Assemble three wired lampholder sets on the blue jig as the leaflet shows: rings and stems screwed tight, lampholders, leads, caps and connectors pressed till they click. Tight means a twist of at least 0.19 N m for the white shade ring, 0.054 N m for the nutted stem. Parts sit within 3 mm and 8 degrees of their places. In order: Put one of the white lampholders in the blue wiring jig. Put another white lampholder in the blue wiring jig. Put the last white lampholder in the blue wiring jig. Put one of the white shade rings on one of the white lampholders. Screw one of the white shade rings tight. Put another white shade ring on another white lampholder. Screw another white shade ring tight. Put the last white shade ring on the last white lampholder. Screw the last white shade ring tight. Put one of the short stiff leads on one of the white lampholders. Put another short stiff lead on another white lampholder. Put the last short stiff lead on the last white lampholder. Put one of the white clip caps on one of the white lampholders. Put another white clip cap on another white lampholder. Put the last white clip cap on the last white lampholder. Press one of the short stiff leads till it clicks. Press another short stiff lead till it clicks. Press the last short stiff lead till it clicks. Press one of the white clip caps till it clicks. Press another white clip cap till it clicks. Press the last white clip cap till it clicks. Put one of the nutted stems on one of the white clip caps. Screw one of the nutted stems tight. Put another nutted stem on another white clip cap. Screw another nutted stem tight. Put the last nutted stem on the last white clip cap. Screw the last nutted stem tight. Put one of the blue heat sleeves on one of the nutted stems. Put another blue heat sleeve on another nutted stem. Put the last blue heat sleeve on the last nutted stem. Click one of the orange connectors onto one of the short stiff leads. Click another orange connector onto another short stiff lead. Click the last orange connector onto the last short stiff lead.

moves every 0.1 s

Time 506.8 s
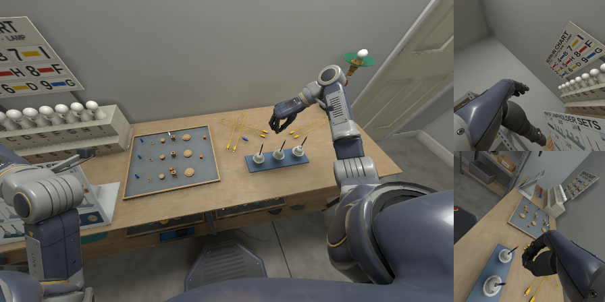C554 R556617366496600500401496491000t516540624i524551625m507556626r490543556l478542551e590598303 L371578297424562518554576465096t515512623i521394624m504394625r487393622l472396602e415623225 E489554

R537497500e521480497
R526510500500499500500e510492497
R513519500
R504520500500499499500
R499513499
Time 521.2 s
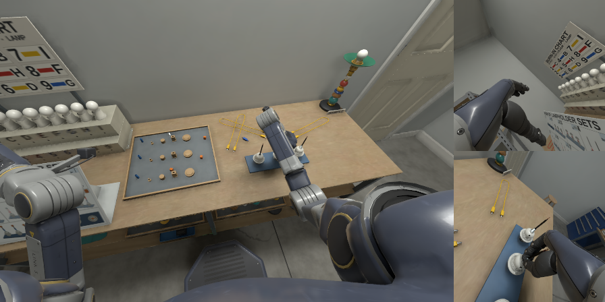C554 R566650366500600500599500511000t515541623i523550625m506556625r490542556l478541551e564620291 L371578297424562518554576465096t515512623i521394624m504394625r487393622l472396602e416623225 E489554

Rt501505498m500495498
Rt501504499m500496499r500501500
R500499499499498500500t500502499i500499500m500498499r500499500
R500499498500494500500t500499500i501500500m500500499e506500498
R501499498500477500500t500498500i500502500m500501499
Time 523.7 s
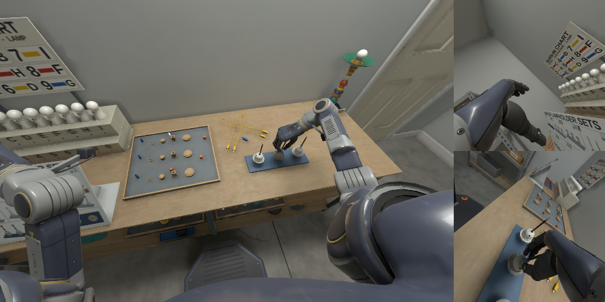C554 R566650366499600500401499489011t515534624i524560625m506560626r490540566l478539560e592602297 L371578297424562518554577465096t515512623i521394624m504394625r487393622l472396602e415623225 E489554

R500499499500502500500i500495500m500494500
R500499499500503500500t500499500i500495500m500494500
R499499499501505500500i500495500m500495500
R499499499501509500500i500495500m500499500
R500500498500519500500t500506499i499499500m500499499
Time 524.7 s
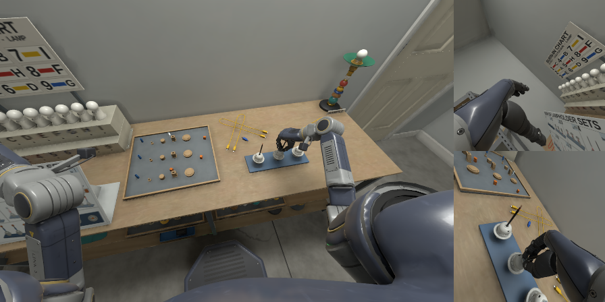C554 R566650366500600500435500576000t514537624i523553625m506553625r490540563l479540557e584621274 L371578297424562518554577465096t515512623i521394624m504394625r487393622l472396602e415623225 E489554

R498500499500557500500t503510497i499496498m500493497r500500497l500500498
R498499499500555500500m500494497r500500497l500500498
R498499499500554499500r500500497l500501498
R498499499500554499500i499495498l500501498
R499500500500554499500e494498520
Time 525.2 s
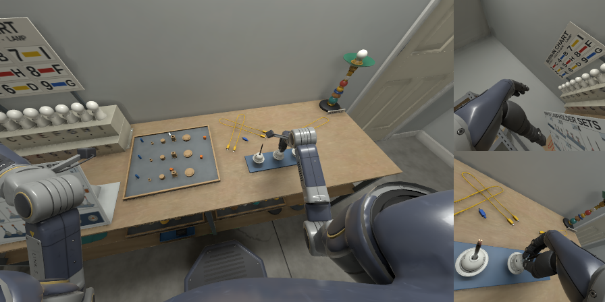C554 R566650365499600500533501594000t514538624i523553625m506552625r490540559l478541553e570628269 L371578297424562518554576465096t515512623i521394624m504394625r487393622l472396602e415623225 E489554

R499500500500555499500m499494497r500501498l500501498
R499499500500557499500
R500499501499558499500
R500499501499552499500t502510497i499496499r499502499
R499498500499531499500
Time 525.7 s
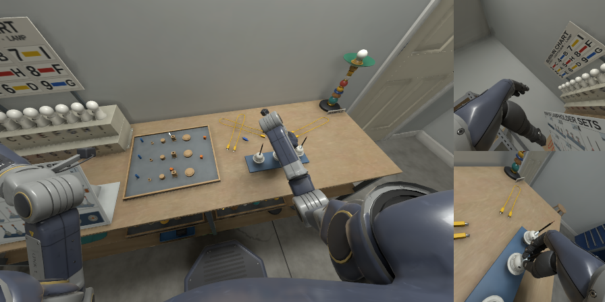C554 R566650366500600500598500520000t514539624i524553625m505550624r490541557l478542552e566621289 L371578297424562518554576465096t515512623i521394624m504394625r487393622l472396602e415623225 E489554

hold
hold
R501499499500500500500
hold
Rt502507498m500499500r500501500
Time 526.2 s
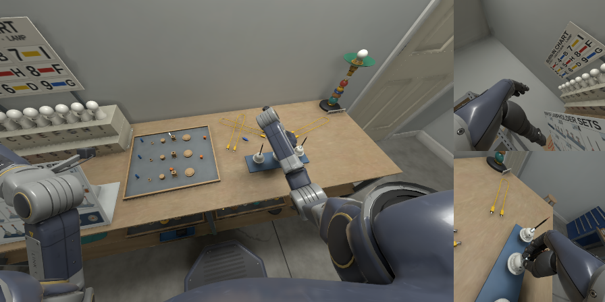C554 R566650366500600500599500511000t514540624i524554625m505549623r490542556l478542551e565620292 L371578297424562518554576465096t515512623i521394624m504394625r487393622l472396602e415623225 E489554

R501499499500498500500t502504499i499498499m501502501r500500502l501499501e504499500
R501499499500490500500t501497500i500503500m501508501r500498506l500499502e507502494
R501500499500470500500t501494500i500506500m501511501r500497506l500498504
R501500499500451500500t501493500i500506500m500511501r500499507l501498507
R500499498500444500500t500495501i500505500m500510502
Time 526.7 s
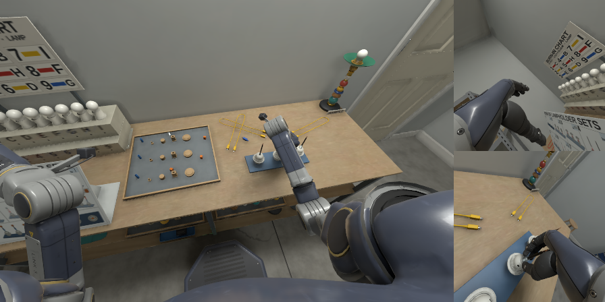C554 R566650366500600499580500560011t515534624i524560625m506560625r490540564l479539557e568624282 L371578297424562518554576465096t515512623i521394624m504394625r487393622l472396602e415623225 E489554

R500499498500444500500i500502500m500503501r500500502e506512459
R500500498501445500500r500500501l500500501
R500500499501446501500i500499500m500498500r500500501
R500500499501446501500e516497491
R501499500501446500500
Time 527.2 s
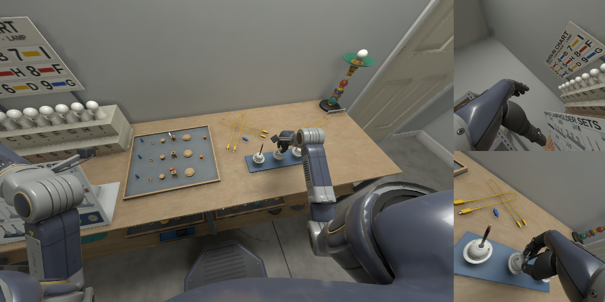C553 R566650365501600500491500600014t515532625i524561625m506561626r490540566l479539559e573627268 L371578297424562518554576465096t515512623i521394624m504394625r487393622l472396602e415623226 E489554

R502500499500445501500
R501500499499443501500
R502499500500442501500
R501499500500441501500
R500498500500441501500
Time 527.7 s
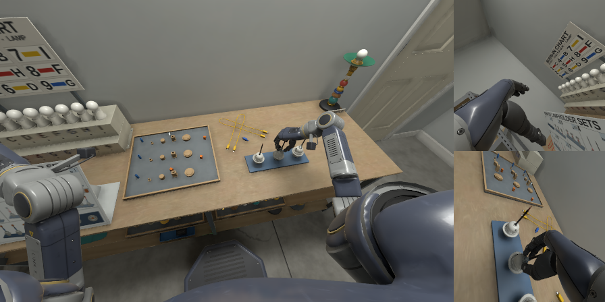C554 R566650366501600500408501539013t515532625i524561625m506561625r490540566l479539559e590614281 L371578297424562518554577465096t515512623i521394624m504394625r487393622l472396602e415623225 E489554

R499498500499441501500
R499497500499456501500
R499497499500480501500
hold
hold
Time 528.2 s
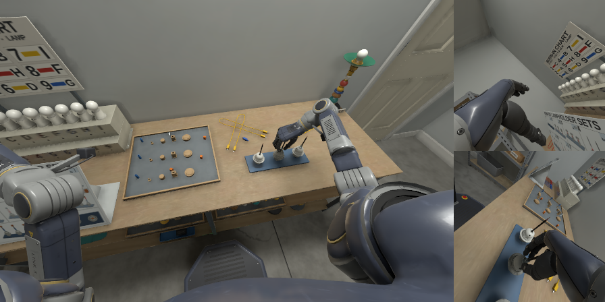C554 R566649366500600500401500489013t515532625i524561625m506561625r490540566l479539559e592603297 L371578297424562518554577465096t515512623i521394624m504394625r487393622l472396602e415623225 E489554

hold
hold
Rt500506500i500495500m500495500
R500499500500501500500
R500499499500503500500t500506500i500495500m500494500
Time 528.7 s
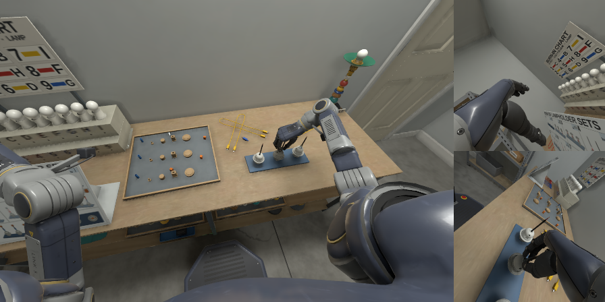C554 R566649366500600500401500490005t515536625i524557625m506557626r490540566l479539559e592603297 L371578297424562518554576465096t515512623i521394624m504394625r487393622l472396602e415623225 E489554

R500499499500504500500t500501500i500495500m500494500
R500499499500508500500t500501499i500495500m500499499e503503493
R500500499500514500500t500506498i499499499m500498498
R500500498500531500500t501511497i499499499m500497498r500500498l500501499
R500500498500548500500t501513496i499498498m500494497r500500497l501500497
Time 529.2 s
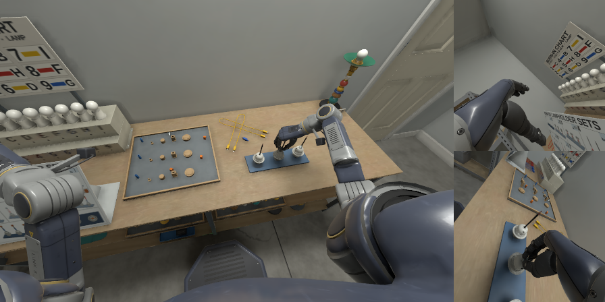C554 R566650366500600500404500527001t515539624i523553625m506556626r490540565l479539559e592608289 L371578297424562518554576465096t515512623i521394624m504394625r487393622l472396602e415623225 E489554

R499499498501555500500t501510497m500495498
R498499498501557500500t501510497m499493497r500500497l501501497
R498499498500557500500t501511497i499497499r500500497l501500497e471527465
R498499499500557500500m499492496
R499499499500556499500r500500497l500500498
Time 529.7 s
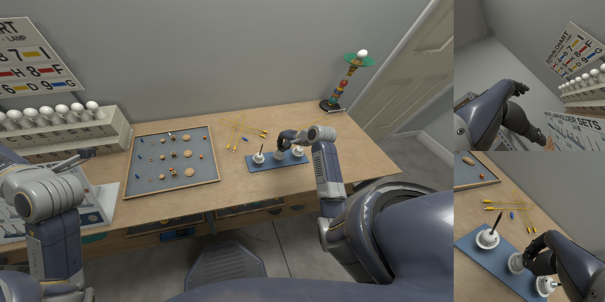C554 R566650365499600500477500597000t515540624i523553625m506556626r490540561l479539554e579624269 L371578297424562518554577465096t515512623i521394624m504394625r487393622l472396602e415623225 E489554

R499499499500554499500l500500498
R499500500500554499500t501511496m500494497r500501497
R499500500500554499500t501511496l500501498e491499518
R500500500500555499500
R501500500500557499500m500493497r500501498
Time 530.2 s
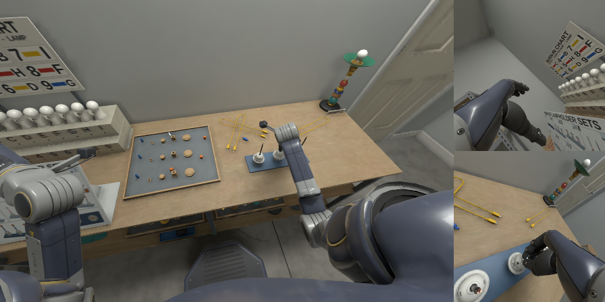C553 R566650366499600500571500570000t515541624i524553625m506555625r490541557l479540552e570626274 L371578297424562518554576465096t515512623i521394624m504394625r487393622l472396602e415623225 E489554

R501499500500557499500
R501499500500556499500r500501499l500501499e489480549
R500499500500538500500
R500499499500515500500r499502499
Rt501509497i499497499m500494498
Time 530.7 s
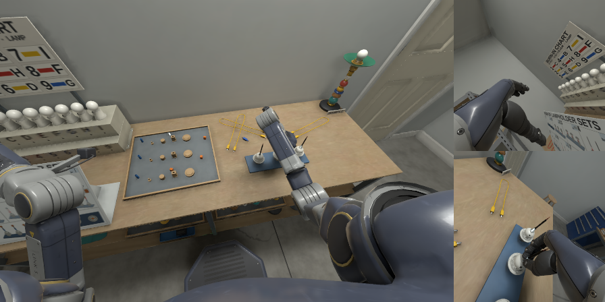C554 R566650366500600500599499511000t515541624i524553625m506555625r490543556l478541551e566620291 L371578297424562518554577465096t515512623i521394624m504394625r487393622l472396602e415623225 E489554

Rt500507497i499498499m500495498
Rt500508497
R501499499499498500500t500505498i499499499m500496498r500499502l500500501
R501499499500495500500t500499500i500503500m500501499r501496504l501499503
R501500498500477500500t500493500i500506500m500505499r500498508l501498507
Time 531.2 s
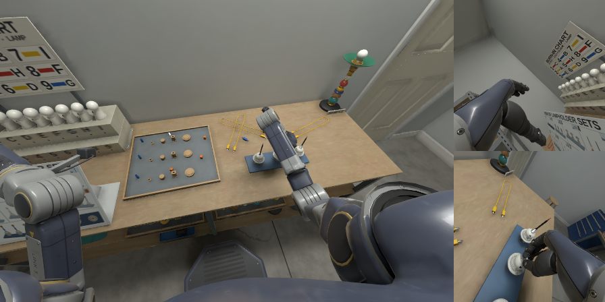C554 R566650366501600500598500519001t515539624i524555625m506557625r490541559l478541553e566620291 L371578297424562518554576465096t515512623i521394624m504394625r487393622l472396602e416623225 E489554

R501500498500455500500t500492500i500506501m500505500r500499505l500498505
R500499498500445501500t499493500i500506501m500504500r500500503l500499503e512516455
R500499498500444501500t500497500i500502500r500500502l500500502
R500499499501444500500
R500500500501445500500r500500502
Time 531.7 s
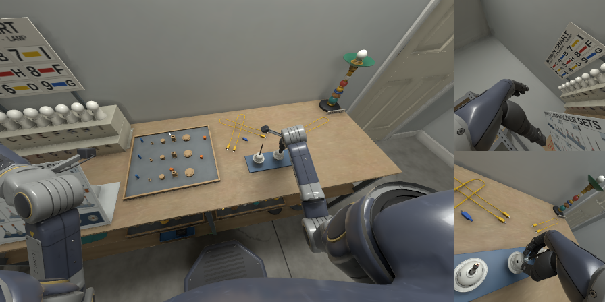C553 R566650365501600499536501593013t515532624i524561625m506561625r490541564l478539558e570627271 L371578297424562518554576465096t515512623i521394624m504394625r487393622l472396602e415623225 E489554

R501499500501446501500r500500502l500500502e515499487
R501499499501447501500
R501499499501446501500
R501499500500443501500l501500500
R502499500500442501500
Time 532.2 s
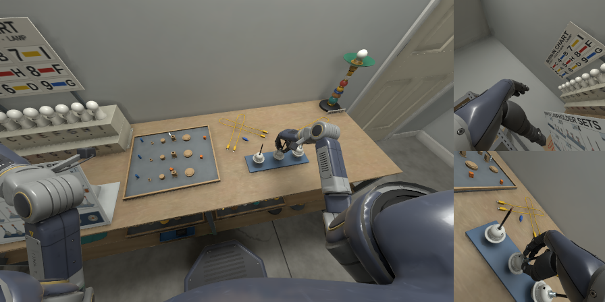C553 R566650366501600500438501579014t515532624i524561625m506561625r490540566l479539560e583622272 L371578297424562518554577465096t515512623i521394624m504394625r487393622l472396602e415623226 E489554

R501499500500441501500
R500499500500441501500
R500498500500441501500
R500497500500450502500e505462547
R499497500500473502500
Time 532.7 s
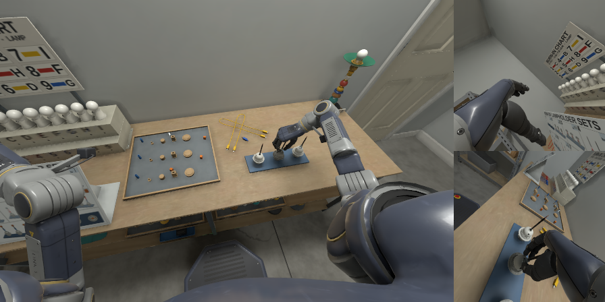C554 R566650366500600500400500491014t515532624i524561625m506561625r490540566l479539560e593603295 L371578297424562518554576465096t515512623i521394624m504394625r487393622l472396602e415623225 E489554

R500498499500492500500
hold
hold
hold
R499499500500501500500t500502500i500499500m500498500
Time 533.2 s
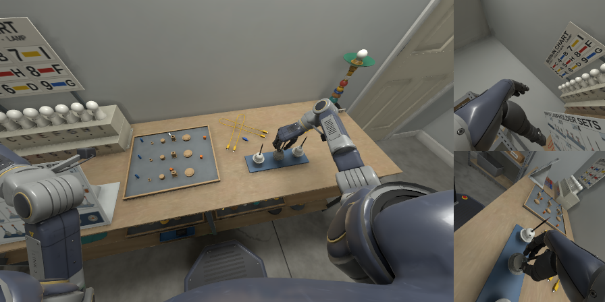C554 R566650366500600500401500489013t515532624i524561625m506561625r490540566l479539560e593602297 L371578297424562518554577465096t515512623i521394624m504394625r487393622l472396602e415623225 E489554

Rt500504500i500496500m500495500
R499499499500503500500
R500499499500505500500t500504500i500496500m500495500
R500499499500508500500t500499500i500496500m500495500
R499500498500514500500i500496500m500495500
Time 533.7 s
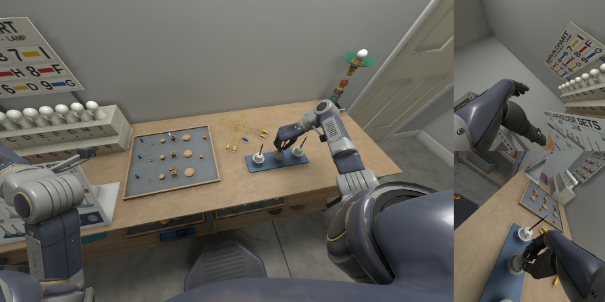C554 R566650366500600500400500499005t515535625i524555625m506554625r490540566l479539560e593603295 L371578297424562518554577465096t515512623i521394624m504394625r487393622l472396602e415623225 E489554

R499500498500531500500i500496500m500496500
R500500498500547500500t500501500i500497500m500499500
R500499498500555500500t500506499i500500499m500499499r500500499
R500500498500557500500t501510497i499499498m500496497r500500497l500500498e479532458
R499500498501557500500t501512496i499498498m500494496
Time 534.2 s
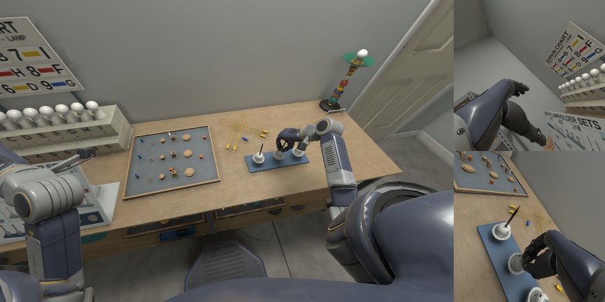C554 R566650366500600500439500579001t515537624i523552624m506554626r490540564l479539558e587618275 L371578297424562518554577465096t515512623i521394624m504394625r487393622l472396602e415623225 E489554

R498500499500557499500t501510497m499493496r500500497l501500497
R498499499500556499500m499492496r500500497
R499499499500555499500t501508498i499497500l501500498
R499499499500554500500r500500497l500500498
R499500499500554499500m500491496l500500498e491498517
